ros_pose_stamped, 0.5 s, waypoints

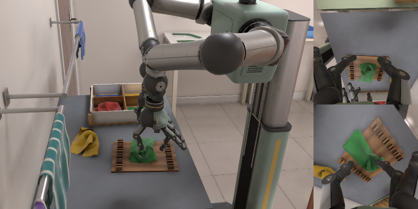R 409 8 127, 0 0 -100, -71 70 0, 52, tips 0 -39 145, 23 103 129, 0 31 147, -23 101 130. L 426 246 175, 2 0 -100, 99 -10 2, 51, tips 0 38 145, 23 -103 129, 0 -31 147, -23 -103 129. Base. Camera 571 1188 800, -15 -89 -44, -99 15 3
right_pose: {position: {x: 0.4090, y: 0.0076, z: 0.1269}, orientation: {x: -0.384, y: 0.923, z: 0.002, w: 0.001}}
right_gripper: {position: 0.0521}
right_thumb: {thumb_x: 0.0000, thumb_y: -0.0388, thumb_z: 0.1452}
right_index: {index_x: 0.0230, index_y: 0.1031, index_z: 0.1287}
right_middle: {middle_x: 0.0000, middle_y: 0.0310, middle_z: 0.1469}
right_ring: {ring_x: -0.0230, ring_y: 0.1014, ring_z: 0.1303}
left_pose: {position: {x: 0.4260, y: 0.2462, z: 0.1747}, orientation: {x: 0.742, y: 0.670, z: 0.008, w: 0.004}}
left_gripper: {position: 0.0512}
left_thumb: {thumb_x: 0.0000, thumb_y: 0.0383, thumb_z: 0.1450}
left_index: {index_x: 0.0230, index_y: -0.1027, index_z: 0.1289}
left_middle: {middle_x: 0.0000, middle_y: -0.0306, middle_z: 0.1468}
left_ring: {ring_x: -0.0230, ring_y: -0.1027, ring_z: 0.1288}
base: {forward: 0.0000, left: 0.0000, turn_left: 0.000}

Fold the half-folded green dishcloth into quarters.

right_pose: {position: {x: 0.3977, y: -0.0181, z: 0.1174}, orientation: {x: -0.535, y: 0.845, z: 0.005, w: 0.003}}
right_gripper: {position: 0.0424}
right_thumb: {thumb_x: 0.0000, thumb_y: -0.0321, thumb_z: 0.1451}
right_index: {index_x: 0.0230, index_y: 0.1021, index_z: 0.1287}
right_middle: {middle_x: 0.0000, middle_y: 0.0263, middle_z: 0.1459}
right_ring: {ring_x: -0.0230, ring_y: 0.1021, ring_z: 0.1302}
left_pose: {position: {x: 0.4105, y: 0.1916, z: 0.1369}, orientation: {x: 0.745, y: 0.667, z: -0.001, w: -0.002}}
left_gripper: {position: 0.0441}
left_thumb: {thumb_x: 0.0000, thumb_y: 0.0314, thumb_z: 0.1446}
left_index: {index_x: 0.0230, index_y: -0.1027, index_z: 0.1299}
left_middle: {middle_x: 0.0000, middle_y: -0.0300, middle_z: 0.1458}
left_ring: {ring_x: -0.0230, ring_y: -0.1027, ring_z: 0.1298}
